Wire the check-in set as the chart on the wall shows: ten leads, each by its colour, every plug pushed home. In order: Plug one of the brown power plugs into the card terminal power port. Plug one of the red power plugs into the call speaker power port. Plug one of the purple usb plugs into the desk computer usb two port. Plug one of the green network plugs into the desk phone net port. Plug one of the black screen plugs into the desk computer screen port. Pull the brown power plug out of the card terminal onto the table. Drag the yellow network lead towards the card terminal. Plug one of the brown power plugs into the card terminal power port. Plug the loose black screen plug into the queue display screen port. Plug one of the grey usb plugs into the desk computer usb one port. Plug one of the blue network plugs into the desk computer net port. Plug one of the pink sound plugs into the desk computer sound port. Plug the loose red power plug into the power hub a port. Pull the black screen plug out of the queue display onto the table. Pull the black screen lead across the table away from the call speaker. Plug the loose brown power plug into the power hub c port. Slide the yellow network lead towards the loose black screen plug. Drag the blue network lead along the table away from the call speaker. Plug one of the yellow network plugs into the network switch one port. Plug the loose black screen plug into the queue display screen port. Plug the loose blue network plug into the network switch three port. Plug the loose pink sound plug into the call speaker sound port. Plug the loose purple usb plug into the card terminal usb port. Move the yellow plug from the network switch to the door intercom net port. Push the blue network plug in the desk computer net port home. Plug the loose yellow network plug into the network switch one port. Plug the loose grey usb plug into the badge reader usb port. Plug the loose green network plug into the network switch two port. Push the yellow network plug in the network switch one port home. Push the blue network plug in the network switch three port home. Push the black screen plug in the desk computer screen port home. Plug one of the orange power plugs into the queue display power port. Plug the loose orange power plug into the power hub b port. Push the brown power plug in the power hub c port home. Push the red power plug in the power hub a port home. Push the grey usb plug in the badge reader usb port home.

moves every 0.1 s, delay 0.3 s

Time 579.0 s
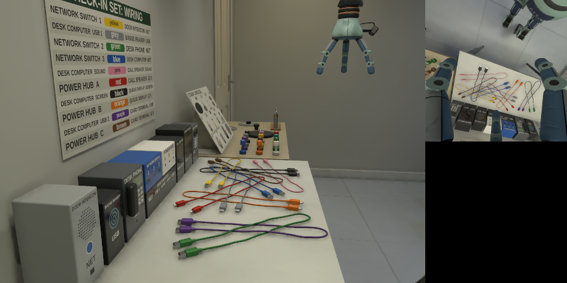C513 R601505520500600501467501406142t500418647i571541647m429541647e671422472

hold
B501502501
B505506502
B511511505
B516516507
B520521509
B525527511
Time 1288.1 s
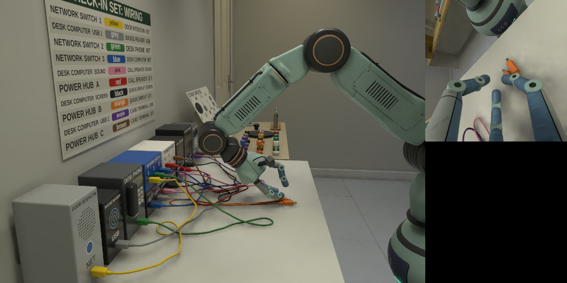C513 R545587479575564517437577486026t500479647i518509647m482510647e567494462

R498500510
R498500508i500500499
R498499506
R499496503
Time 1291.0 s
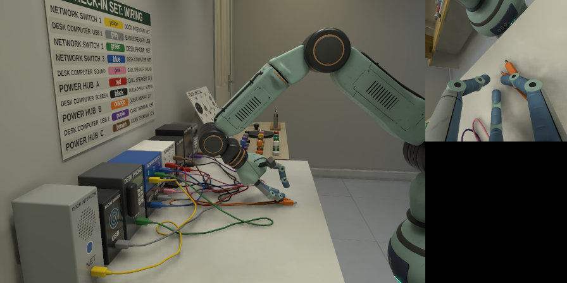C513 R545587478575564517437577486025t500479647i517507645m482510647e566494461

R497501512
R497501512i500505501
R498501511
R498501510i500503500
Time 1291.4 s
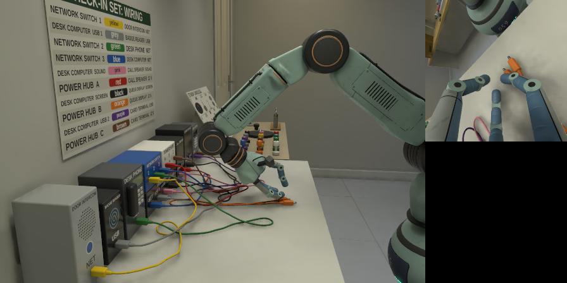C513 R545587481575564517437577486025t500479647i518509647m482510647e566494463

R498500509i500500499
R498499506i500498499
R499496503
R498492500i500498500
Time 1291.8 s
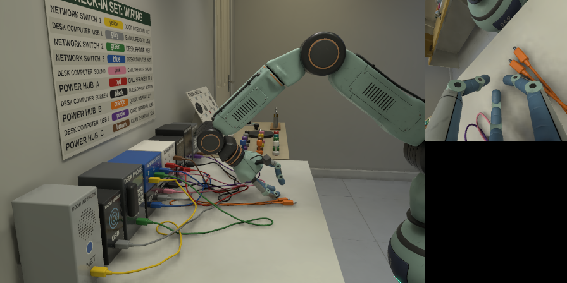C513 R544588486575564517437577486027t500479647i518513648m482510647e565495465

R491489492501496498500i500499500
R482488484501492496500
R478490481501491495500
R480494483501492496500
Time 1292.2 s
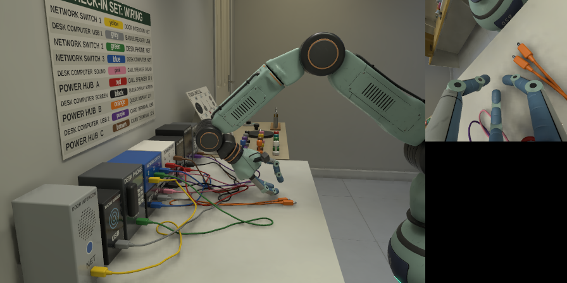C513 R543585487575564517438577486026t500479647i518511647m482510647e565495464

R488497489501495498500
R496499496501498499500
hold
hold
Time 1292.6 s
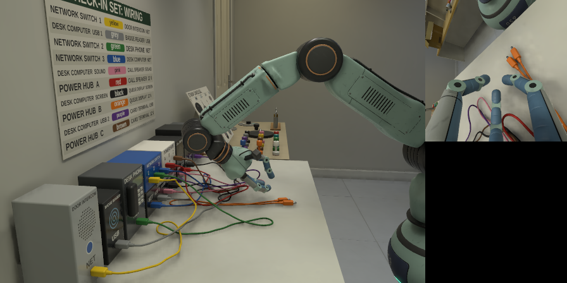C513 R534581479576559528444581479026t500479647i518511647m482510647e561500458

R509503498498504505500
R518505496497508510500
R522504494496509512500
R522504493496509512500
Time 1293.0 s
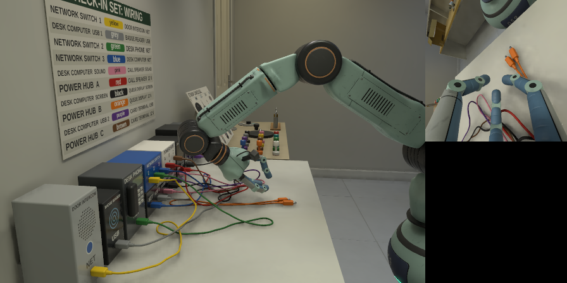C513 R534582479575559528444580480026t500479647i518511647m482510647e563498459

R518507494497506508500
R512509496499503504500
R506509498
R502507499499501501500
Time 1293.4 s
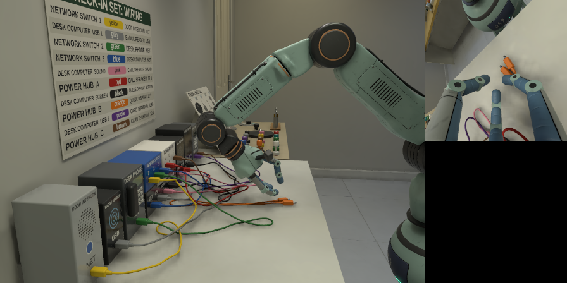C513 R543584476567572516429569484026t500479647i518511647m482510647e572488460

R500505500
R500503501500500500500
R500503502i502504502
R499503504i502506502
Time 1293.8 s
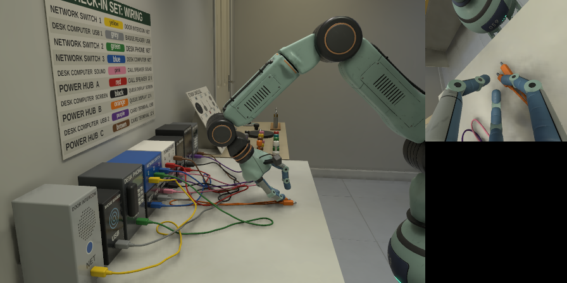C513 R545587475566574514427567485024t500479647i517507645m482510647e572487461

R499503507
R498503509i502508503
R498503511i502509503
R497503513i502509503
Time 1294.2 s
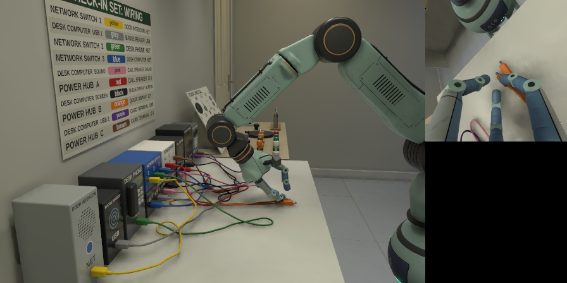C513 R545588477566574514428567485024t500479647i518505645m482510647e572488461

R497503514i502510503
R497503514i502512503
R498501512i500508501
R498500509i498499499
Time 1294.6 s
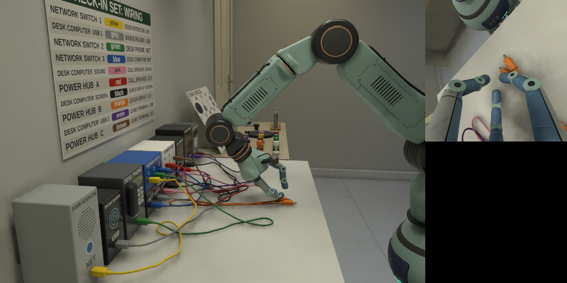C513 R544588482566574513428567484026t500479647i519508647m482510647e571489463

R499500505i498496499
Ri498496499
Ri499498499
hold
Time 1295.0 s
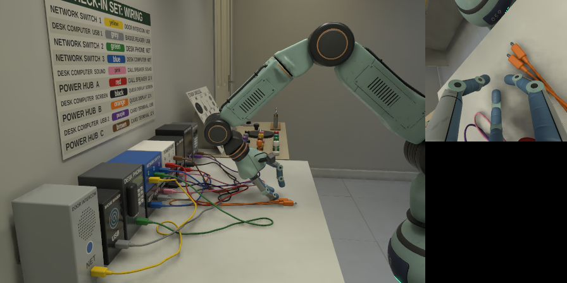C513 R543589485566574514428567485028t500479647i519513648m482510647e570490465

R500499499500500501500
R500495497499500505500
R501490494498500510500
R502489490497501513500
R501492485497501515500
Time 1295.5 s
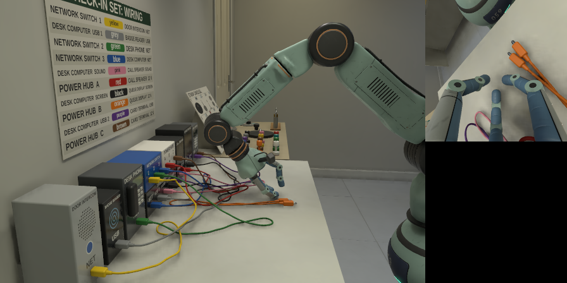C513 R543588485564575514426566485026t500479647i518510646m482510647e572488464

R500496483497501515500
R501500484497500513500
R501503487497500511500
R500505490498501509500
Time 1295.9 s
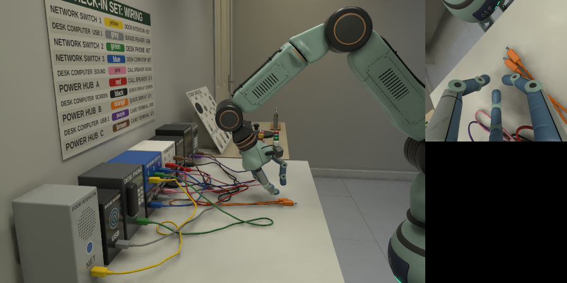C513 R543585480548587510415549483026t500479647i518510646m482510647e584478462

R500505494499501505500
R500504498499500502500
hold
R500501500
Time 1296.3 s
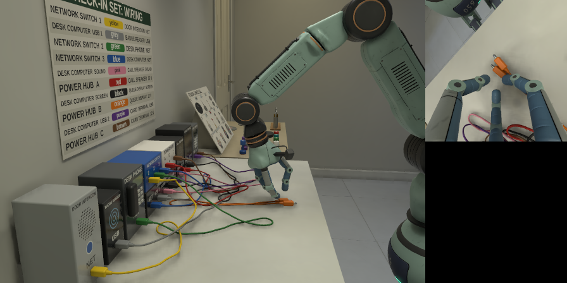C513 R543587475535594507408535482026t500479647i518510646m482510647e589475460

hold
hold
hold
R499502500
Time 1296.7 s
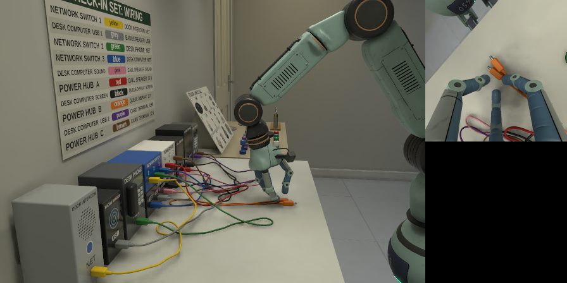C513 R543588474533594507408534482026t500479647i518510646m482510647e589475460

R497504500
R497505500
R498504501
R499502501
R500502501
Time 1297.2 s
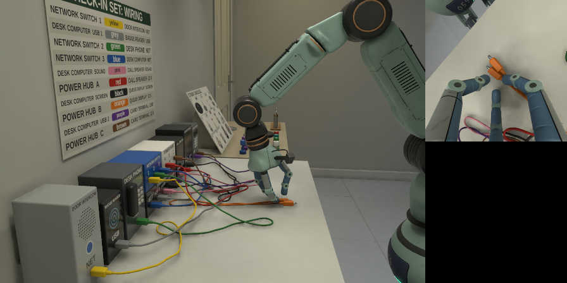C513 R542589474534594507408534482026t500479647i518510646m482510647e588475461

R500502502
R500502503
R499502503
R499502503i500501501
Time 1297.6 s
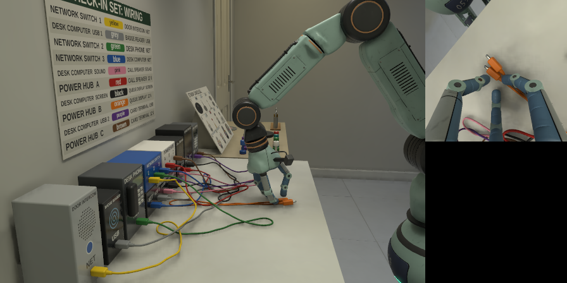C513 R542590475534594507408534482026t500479647i518510646m482510647e587476461

R499502505m499500500
R500502506i499503501
R500502507
R499502508i497504500
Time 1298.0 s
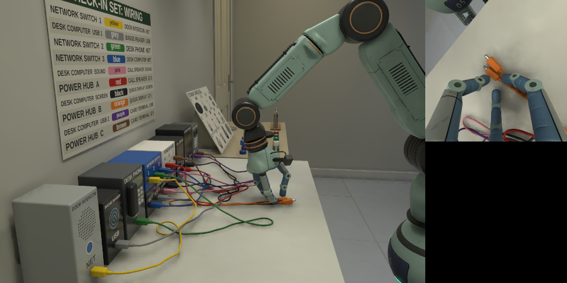C513 R541590476533594506408534482026t500479647i520508647m483510647e587476461

R498502509
R498502510
R499502509i497504500
R499502509i497504500
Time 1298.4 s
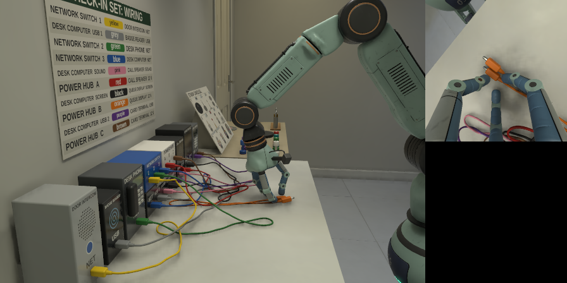C513 R541590479533594506408534482026t500479647i519509647m482510647e586477462

R498502507i497504500
R498502506i497504500
Ri497505500
hold
